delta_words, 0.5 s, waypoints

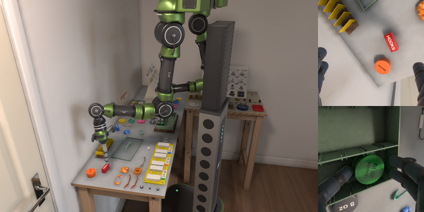R 12 850 1549, -8 90 -42, -17 -43 -89, 55, tips 0 -37 146, 12 36 147, -12 36 147. L -321 750 1069, -20 94 28, 55 34 -77, 126, tips 0 75 145, 12 -74 147, -12 -74 147. Base. Camera 893, 0 42 91, 100 1 0

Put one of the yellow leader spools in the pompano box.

R left 3 near 20 tipnear 1t500500500i500500500m500500500 L right 0 B500500500
